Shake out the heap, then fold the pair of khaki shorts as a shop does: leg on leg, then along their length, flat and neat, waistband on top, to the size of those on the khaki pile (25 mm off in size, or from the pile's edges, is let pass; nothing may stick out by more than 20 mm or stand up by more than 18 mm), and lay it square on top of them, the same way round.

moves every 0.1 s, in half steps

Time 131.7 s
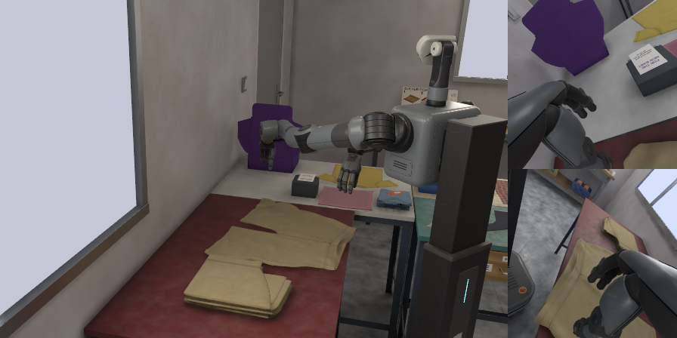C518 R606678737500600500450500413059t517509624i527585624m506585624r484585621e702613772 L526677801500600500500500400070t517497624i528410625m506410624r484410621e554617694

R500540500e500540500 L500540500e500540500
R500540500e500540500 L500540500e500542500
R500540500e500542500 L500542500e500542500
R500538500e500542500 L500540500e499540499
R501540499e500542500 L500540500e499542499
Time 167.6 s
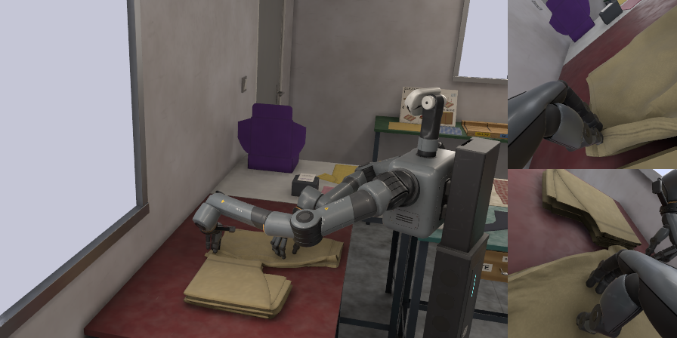C518 R540721674499600500418499443040t517519623i526575625m506575624r485575621e625668751 L473716671501599516492516402000t517463625i524448626m506448625r487452621e544660599

R500504500 L487502498511494500500
L489504500511494500500
L490504498513492499500
R500506500 L490502498513492499500
L487502498511494500500
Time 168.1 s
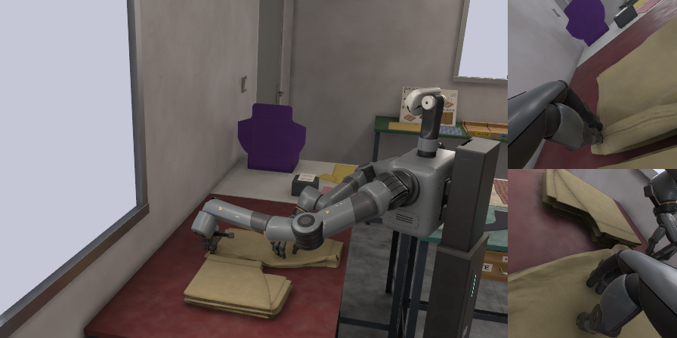C518 R540721674499600500418499443040t517519623i526575624m506575625r485575621e625668751 L470716671500596527499527404000t516463625i524447626m506448625r487452621e545662598

Rt500501500 L487504498511494500500
Ri500500501 L487504498511492500500
R501504501 L489504497514492500500
L492502500
Ri500499500 L496502499503498500500
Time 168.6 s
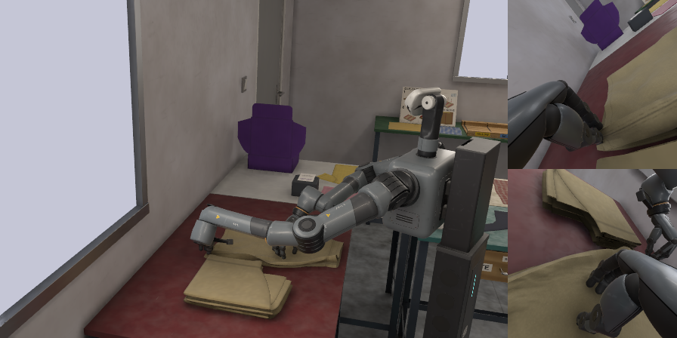C518 R540721674499600500418499443040t517519623i526575625m506575625r485575621e625668751 L467717670498593537504537407000t516463625i524447626m506448625r487452621e546665599

hold
L500500500
R500506500
hold
Rt501500500
Rt501500500
Rt500500501 L496502496493502498500
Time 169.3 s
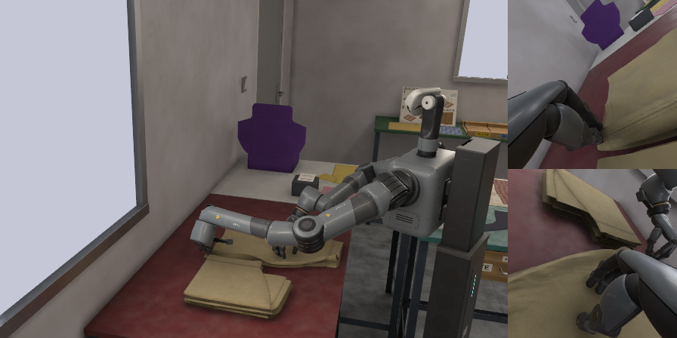C518 R540721674499600500418499443040t517519623i526575625m506575625r485575621e625668751 L467717670498593537504537407000t516463625i524447626m506448625r487452621e546665599

Rt500501500 L493506493484504498500
Rt500501500 L492506491482504498500
Ri500500499 L494506491483504500500t502479492i499513495
L496504496486504500500t502487495i500505498m500500498r500495500
L499502499486504500500t501500498i501494500m500491500r499490500
